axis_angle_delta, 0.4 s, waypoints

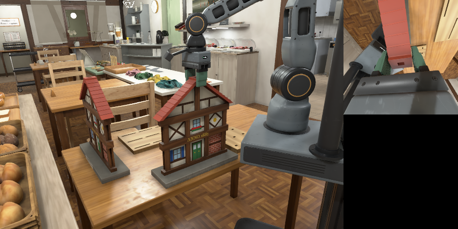R 356 150 344, 1 0 -100, 87 -49 0, 50. Base. Camera 25 930 521, 46 -82 -33, -88 -47 -4

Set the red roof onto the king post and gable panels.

position: 0.0 0.0 0.4; gripper: 6.0
base: 0.0 0.0 0.0
